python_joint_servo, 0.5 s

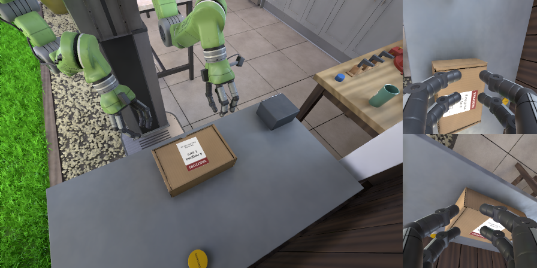R joints -23 -43 54 112 141 118 44, 396 -60 950, 42 19 -89, -49 87 -5, 28, tips 18 -22 146, 18 22 147, -18 22 147, -18 -22 147. L joints 0 -35 68 96 134 128 -45, 479 200 999, 45 1 -89, 89 2 45, 24, tips 19 20 147, 18 -20 146, -18 -20 147, -18 20 147. Torso joints 732. Base. Camera 779 -48 1449, -46 27 -85, 47 88 2
right.servo_j([-0.408, -0.753, 0.951, 1.948, 2.456, 2.054, 0.770])
right.gripper.move(0.028)
right.move_thumb(0.018, -0.022, 0.146)
right.move_index(0.018, 0.022, 0.147)
right.move_middle(-0.018, 0.022, 0.147)
right.move_ring(-0.018, -0.022, 0.147)
left.servo_j([0.002, -0.614, 1.190, 1.677, 2.337, 2.235, -0.781])
left.gripper.move(0.024)
left.move_thumb(0.019, 0.020, 0.147)
left.move_index(0.018, -0.020, 0.146)
left.move_middle(-0.018, -0.020, 0.147)
left.move_ring(-0.018, 0.020, 0.147)
torso.move(0.732)
base.move(0.000, 0.000, 0.000)

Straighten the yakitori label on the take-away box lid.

finish()
